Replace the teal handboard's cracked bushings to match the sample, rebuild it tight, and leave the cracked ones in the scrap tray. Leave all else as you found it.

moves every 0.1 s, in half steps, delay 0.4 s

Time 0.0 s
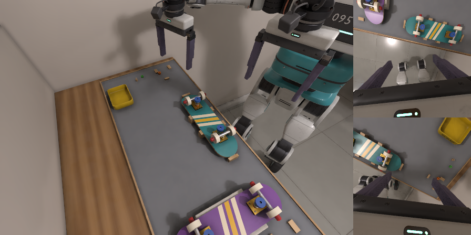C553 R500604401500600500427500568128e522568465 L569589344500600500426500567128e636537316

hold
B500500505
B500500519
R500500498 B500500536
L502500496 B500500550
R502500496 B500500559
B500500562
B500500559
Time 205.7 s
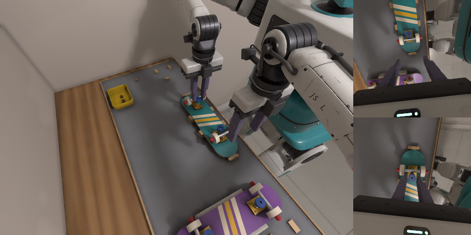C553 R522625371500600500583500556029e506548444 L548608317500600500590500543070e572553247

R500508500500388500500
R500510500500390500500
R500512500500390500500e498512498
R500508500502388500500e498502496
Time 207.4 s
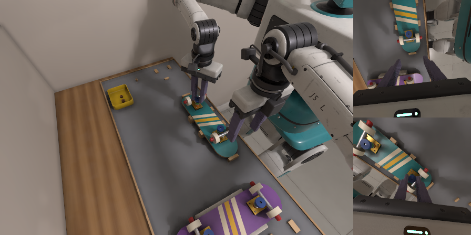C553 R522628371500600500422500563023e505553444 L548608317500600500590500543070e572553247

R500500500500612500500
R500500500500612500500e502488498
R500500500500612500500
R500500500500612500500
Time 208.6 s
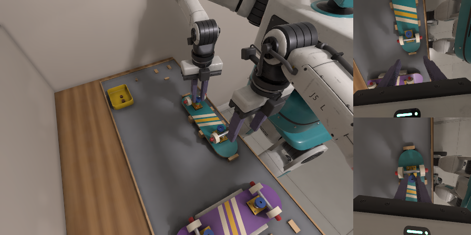C553 R522628371500600500600500499023e506547443 L548608317500600500590500543070e572553247

R500500500500612500500
R500500500500608500500e504486498
R500500500500586500500
R500500500500562500500
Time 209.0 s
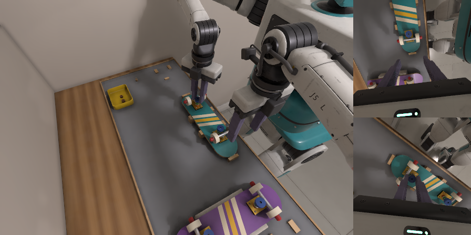C553 R522628371500600500565500424022e507545443 L548608317500600500590500543070e572553247

R500500500500534500500
hold
hold
R500500500500500500514
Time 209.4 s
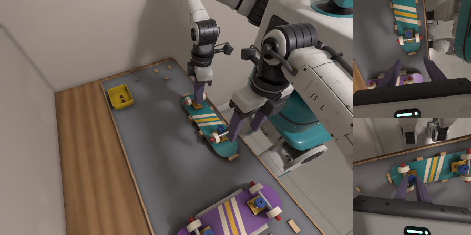C553 R522628371500600500498500400022e507543442 L548608317500600500590500543070e572553247

R500500500500500500506
hold
hold
hold
hold
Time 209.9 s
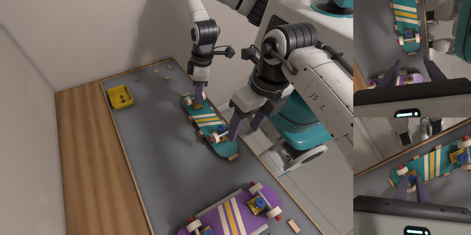C553 R522628371500600500489500401022e507543442 L548608317500600500590500543070e572553247

R500498500500492500500
R500494500500452500500
R500488500500410500500
R500488500500394500500e500502502
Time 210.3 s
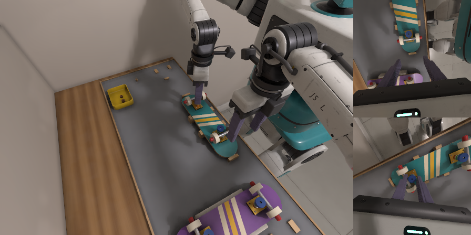C553 R522628371500600500489500401028e507543442 L548608317500600500590500543070e572553247

R500490500500390500500e500500502
R500494500500388500500e500504502
R500500500500388500500
R500500500500388500500
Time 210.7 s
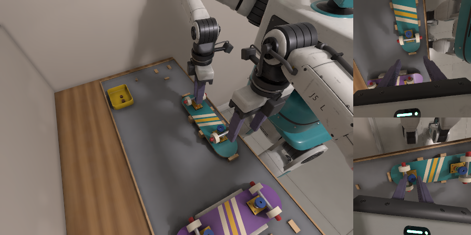C553 R522626371500600500534500406028e507544443 L548608317500600500590500543070e572553247

R500500500500390500500
R500500500500390500500
R500500500500388500500e498508500
R500500500500388500500
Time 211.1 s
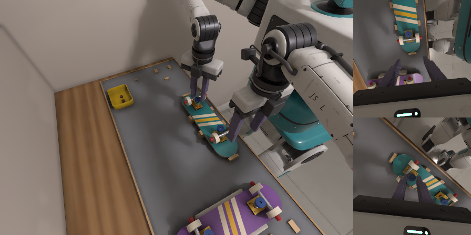C553 R522625371500600500593500464028e507546443 L548608317500600500590500543070e572553247

R500502500502390500500
R500502500502390500500e498506500
R500500500500388500500
R502502500500388500500
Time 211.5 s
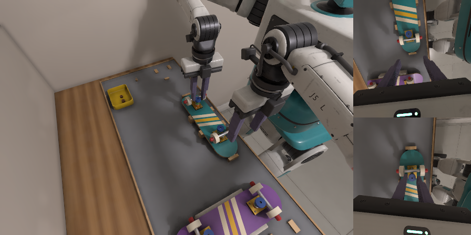C553 R522625371500600500588500547028e506549444 L548608317500600500590500543070e572552247

R500508500500390500500
R500512500500390500500e498512500
R500512500502390500500e496510498
R500508500502388500500e496510498
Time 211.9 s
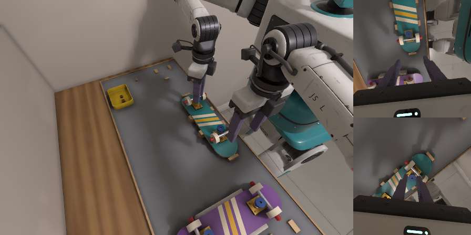C553 R522626371500600500522500598028e506551444 L548608317500600500590500543070e572553247

R500504500500396500471e500504500
R500502500500436500500
hold
hold
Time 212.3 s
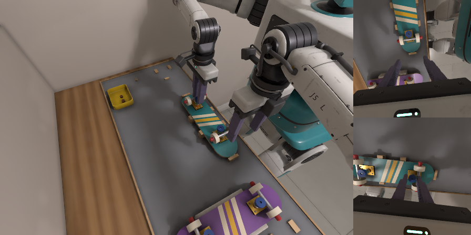C553 R522628371500600500441500581028e505554444 L548608317500600500590500543070e572552247

R500498500500504500500
R500498500500524500500
R500498500500550500500
R500498500500578500500
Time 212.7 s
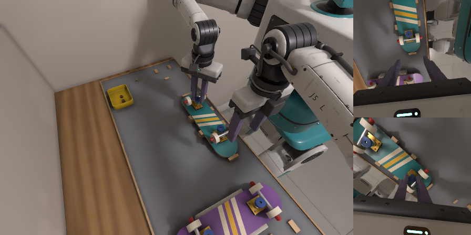C553 R522628371500600500415500552023e505554444 L548608317500600500590500543070e572553247

R500500500500600500500
R500500500500608500500e502488500
R500500500500610500500
R500498500500612500500
